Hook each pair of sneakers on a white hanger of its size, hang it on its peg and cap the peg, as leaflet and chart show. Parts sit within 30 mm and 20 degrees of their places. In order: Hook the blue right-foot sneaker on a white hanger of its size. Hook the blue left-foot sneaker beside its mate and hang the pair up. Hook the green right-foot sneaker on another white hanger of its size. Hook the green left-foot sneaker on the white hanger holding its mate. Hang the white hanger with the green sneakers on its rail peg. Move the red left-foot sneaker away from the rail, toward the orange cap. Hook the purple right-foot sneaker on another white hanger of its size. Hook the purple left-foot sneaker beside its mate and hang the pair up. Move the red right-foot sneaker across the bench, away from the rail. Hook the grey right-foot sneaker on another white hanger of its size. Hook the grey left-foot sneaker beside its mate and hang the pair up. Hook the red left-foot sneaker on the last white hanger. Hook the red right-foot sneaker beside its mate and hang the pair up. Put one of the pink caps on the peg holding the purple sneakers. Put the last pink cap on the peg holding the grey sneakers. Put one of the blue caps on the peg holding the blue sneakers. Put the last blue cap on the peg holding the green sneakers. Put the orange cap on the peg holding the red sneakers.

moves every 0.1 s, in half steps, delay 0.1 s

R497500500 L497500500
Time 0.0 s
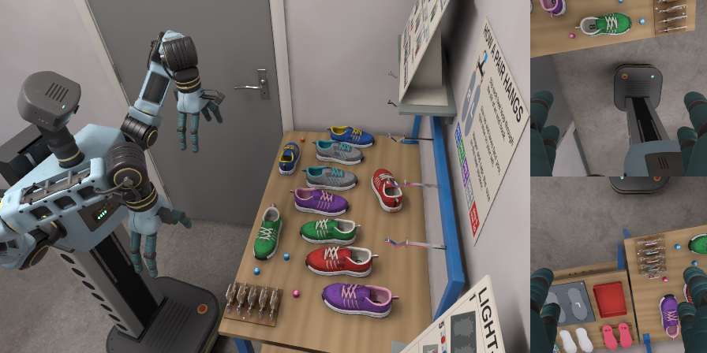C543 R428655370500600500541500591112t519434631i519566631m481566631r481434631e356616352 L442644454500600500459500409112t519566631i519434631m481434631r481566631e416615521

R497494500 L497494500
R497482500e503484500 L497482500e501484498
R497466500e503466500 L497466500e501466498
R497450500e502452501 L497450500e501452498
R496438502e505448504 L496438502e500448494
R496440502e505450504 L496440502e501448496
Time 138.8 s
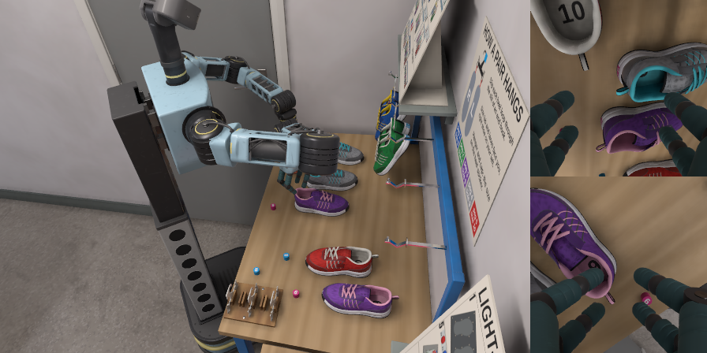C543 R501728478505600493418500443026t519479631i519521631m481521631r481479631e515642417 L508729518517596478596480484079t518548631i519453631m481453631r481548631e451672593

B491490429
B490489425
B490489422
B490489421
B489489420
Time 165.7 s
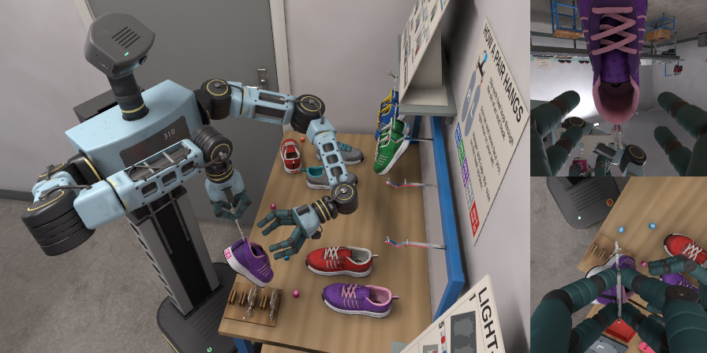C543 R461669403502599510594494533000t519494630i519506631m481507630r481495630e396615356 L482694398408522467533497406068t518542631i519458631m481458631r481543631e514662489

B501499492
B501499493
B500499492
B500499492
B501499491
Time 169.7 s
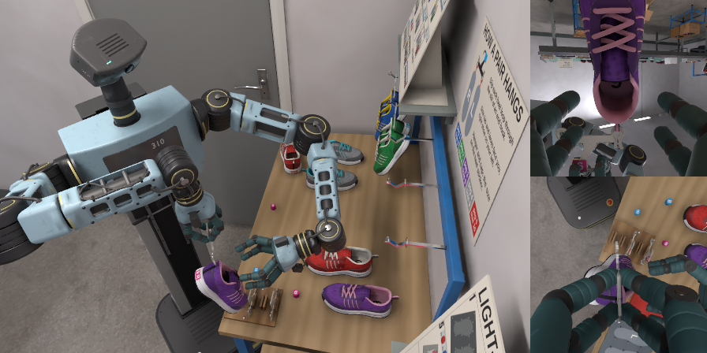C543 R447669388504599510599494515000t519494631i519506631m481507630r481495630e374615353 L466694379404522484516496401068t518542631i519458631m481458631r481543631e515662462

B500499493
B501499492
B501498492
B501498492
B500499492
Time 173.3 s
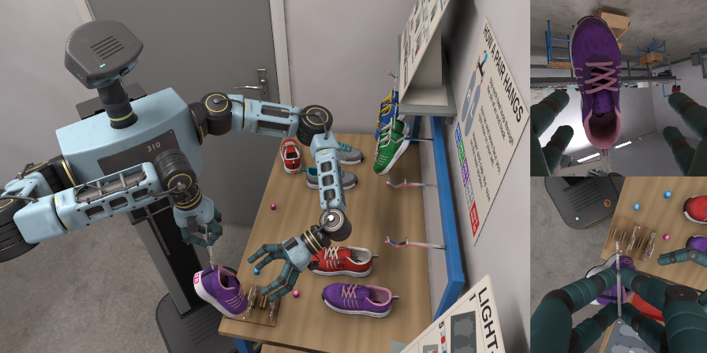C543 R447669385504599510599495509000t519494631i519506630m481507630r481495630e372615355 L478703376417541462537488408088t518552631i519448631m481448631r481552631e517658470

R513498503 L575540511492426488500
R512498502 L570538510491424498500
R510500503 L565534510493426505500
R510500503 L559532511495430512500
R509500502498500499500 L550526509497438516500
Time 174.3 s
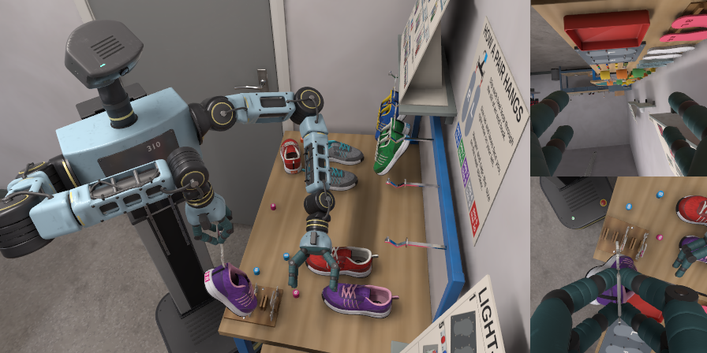C543 R453669386505599509599494509000t519494631i519506630m481507630r481495630e378616357 L507717378484538409598493480088t518552631i519448631m481448631r481552631e513659495

R507500501 L539514507509448536500
R507500501 L543514508513444540500e461566524
R507500501 L545514509519440542500e464562514
R509498502 L542512509523440543500e472554502
R509498502 L539508510529442543500e482544487
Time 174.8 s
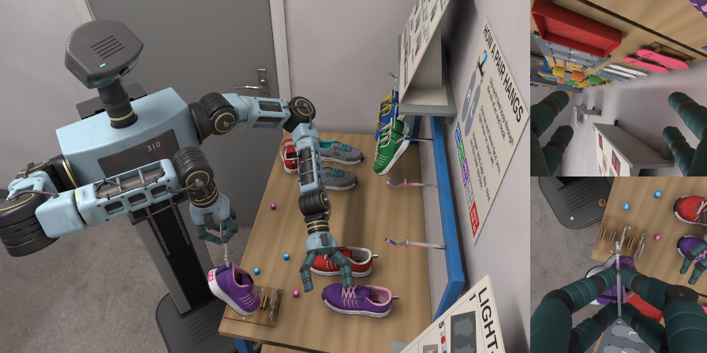C543 R455669386505599509599494509000t519494631i519506630m481507630r481495630e380616358 L517721380508545411596520519088t518552631i519448631m481448631r481552631e506671501

R509498502 L538506508532444540500e491538471
R509500502 L532504509534446537500
R509500502 L528504508538448532500
R510498501 L523504507540452526500
R510498501 L520504507543454521500
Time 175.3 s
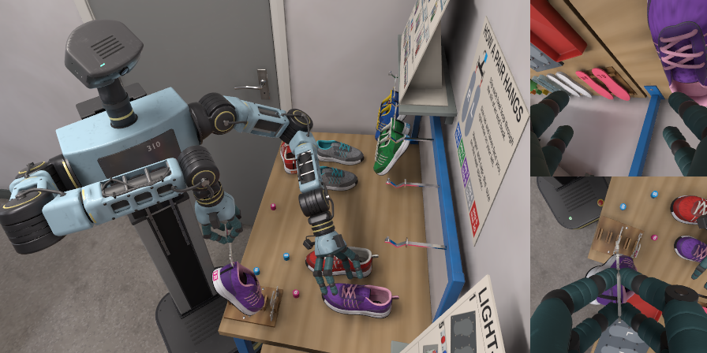C543 R458669387505599509599494509000t519494631i519506630m481507630r481495630e382616359 L526724382525571434570534563088t518552631i519448631m481448631r481552631e504679495

R512498502 L518506507542458515500
R512498502 L515506507541460511500
R512498502 L511508509539464507500
R510498503 L508510509536470504500
R510498503 L504512508531476500500
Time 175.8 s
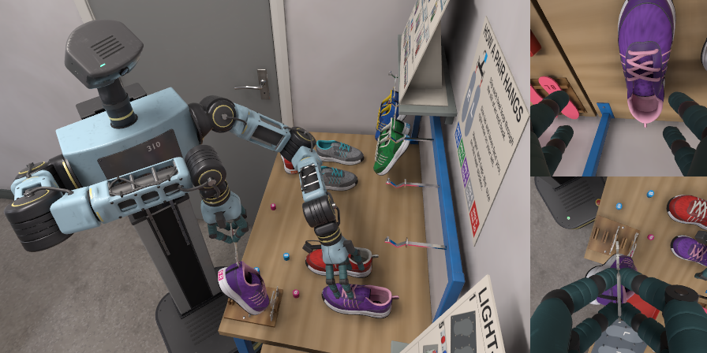C543 R462669387505599509599494509000t519494631i519506630m481507630r481495630e385617361 L531727385531590469542517589088t518552631i519448631m481448631r481552631e505684478

R509498502 L501514508525480498500
R507498501 L498514509515486497500
R504498501 L496512507510492498500
hold
R499498502
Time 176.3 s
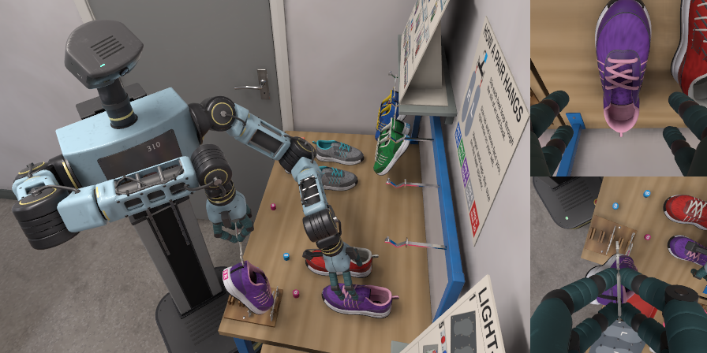C543 R464669387505599509599494509000t519494631i519506630m481507630r481495630e387617362 L532730388534593490529500596088t518552631i519448631m481448631r481552631e504686470

hold
hold
R496498502
hold
hold
R494498500
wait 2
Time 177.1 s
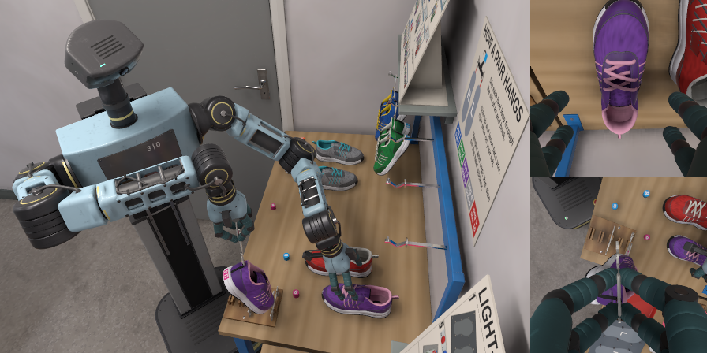C543 R464669387505599509599494509000t519494631i519506630m481507630r481495630e387617362 L532731388535593491528499596088t518552631i519448631m481448631r481552631e504686469

R496498502
hold
L499498502
L506500502
L514504502500500503500
L528516495502500510500
L542530488503500515500
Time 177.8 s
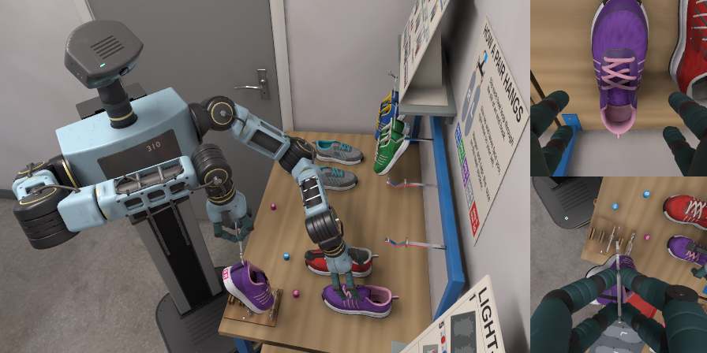C543 R464669387505599509599494509000t519494631i519506630m481507630r481495630e387617362 L534731388533594491529499596088t518552631i519448631m481448631r481552631e504685469

L552544482504500517500
L558554481504500517500
L554558483504500514500
L547558488502500510500
L533552492500500506500
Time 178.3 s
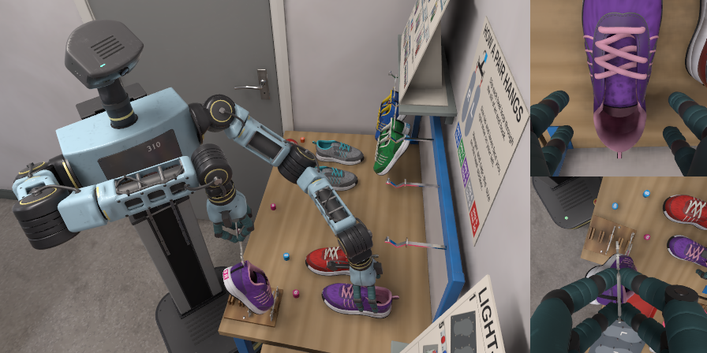C543 R464669387505599509599494509000t519494631i519506630m481507630r481495630e387617362 L546743384521598495528499596088t518552631i519448631m481448631r481552631e503684459

L522544495t500496500i500505500m500504500r500496500
L513532498
L504520498498500499500t500496500r500496500
L500510500t500496500i500505500m500504500r500495500
Lt500496500m500504500
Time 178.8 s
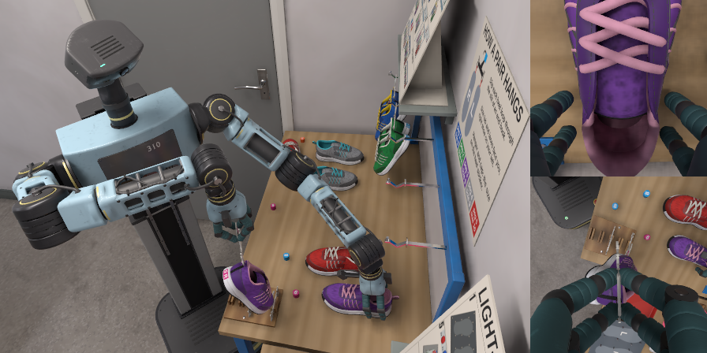C543 R464669387505599509599494509000t519494631i519506630m481507630r481495630e387617362 L550751383518598495528500596080t518548631i519452631m481451631r481548631e501683451

Lm500504500
Lt500497500i500506500m500505500r500494500
Lt500487499i500521498m500520498r500479498
Lt500490500i500509500m500509500r500491500
Lt500488500i500512500m500512500r500488500
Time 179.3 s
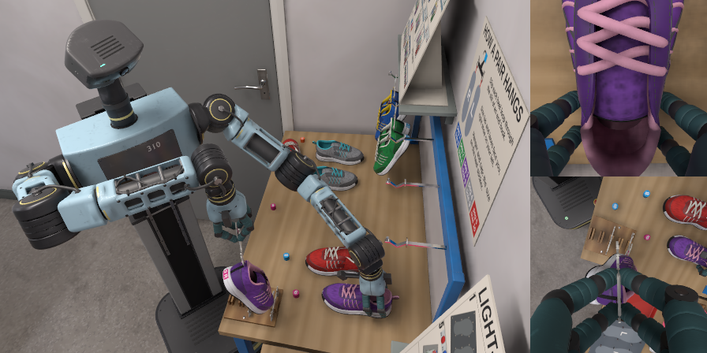C543 R464669387505599509599494509000t519494631i519506630m481507630r481495630e387617362 L551752383519598494528500596058t518538631i519464631m481464631r481536631e501684451

Ri500463469m500463468 Lt500495499i500508499m500507499r500492499
Lt500485497i500526494m500525494r500475494
Lt500474493i500541485m500539485r500461485
Lt500471491i500545481m500542482r500457482
Lt500473492i500542482
Lt500476492i500538483m500536484
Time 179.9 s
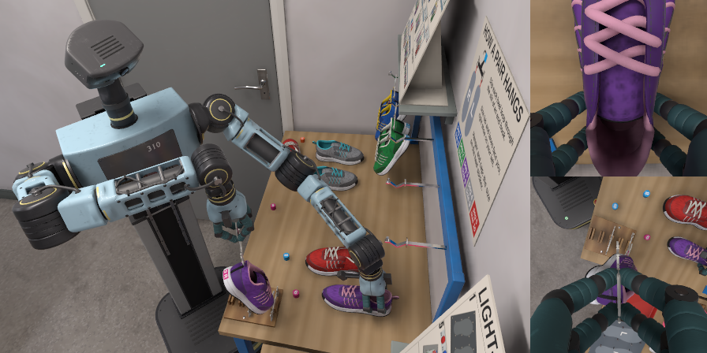C543 R464669387505599509599494509000t519494631i519506630m481507630r481494630e387617362 L551752383519598494528500596043t518530630i519471630m481473630r481529630e501684451

Lt501479493i500535484r500464484
Li500533485m500531486
hold
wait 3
L494494500
hold
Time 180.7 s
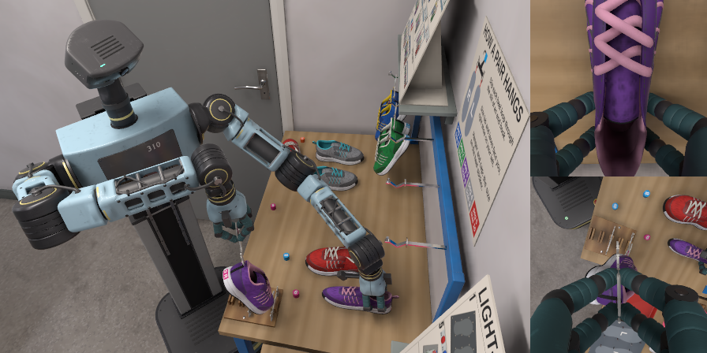C543 R464669387505599509599494509000t519494631i519506630m481507630r481494630e387617362 L551752383519598494528500596032t518525629i519477630m481478629r481524630e501684451

hold
hold
R494498500 L496490502
R493498499 L496482502
R490496497e496496499 L486476501
R487496494e496494499 L475472502
